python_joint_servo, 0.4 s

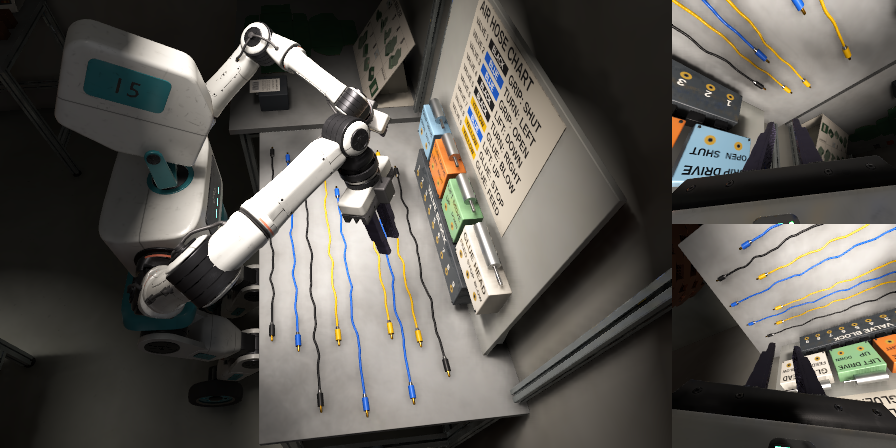R joints 149 22 -123 74 -60 94 -110, 522 -208 333, 32 -20 -92, 52 86 -1, 33. L joints 130 23 -121 86 -90 93 -75, 581 260 200, 37 51 -78, -81 59 0, 33. Torso joints 248. Base. Camera 374 -655 1037, 6 58 -82, 100 -10 0
right.servo_j([2.596, 0.377, -2.148, 1.298, -1.042, 1.645, -1.925])
right.gripper.move(0.033)
left.servo_j([2.262, 0.404, -2.110, 1.494, -1.577, 1.615, -1.301])
left.gripper.move(0.033)
torso.move(0.248)
base.move(0.000, 0.000, 0.000)

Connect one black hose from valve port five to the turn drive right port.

right.servo_j([2.451, 0.404, -2.182, 1.304, -1.290, 1.545, -1.759])
left.servo_j([2.189, 0.339, -2.146, 1.415, -1.620, 1.590, -1.249])
